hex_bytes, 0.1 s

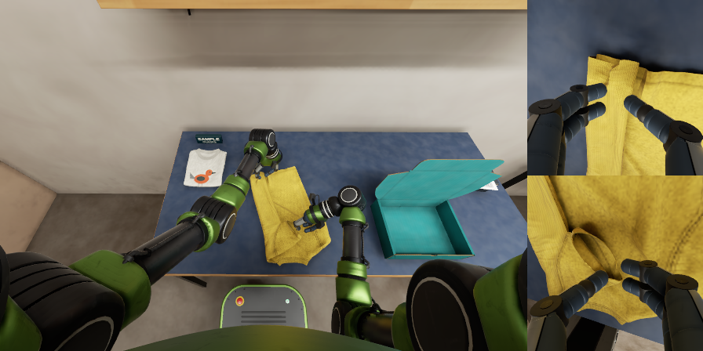R 152 827 277, -29 95 -7, 94 30 16, 14, tips 0 -16 145, 12 15 146, -12 15 146. L -3 824 519, -29 95 -8, 92 30 24, 18, tips 0 18 145, 12 -17 146, -12 -17 146. Base. Head 0 58. Camera 880, 0 85 53, 100 0 0

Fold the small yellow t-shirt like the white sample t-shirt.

81C8037B97BA80B832DCA8008008008008008008008008007B57D97B47BD801801DA9800800800800800800800800800800800800800800
